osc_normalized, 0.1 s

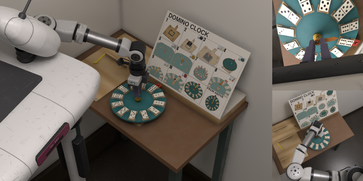R 650 -87 78, 0 0 -100, 99 14 0, 15. Base. Camera -527 -735 1422, 62 35 -70, 47 -88 -2

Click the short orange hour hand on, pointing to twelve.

[0.000, 0.000, -0.016, 0.000, 0.000, 0.000, 1.00, 0.000, 0.000, 0.000]
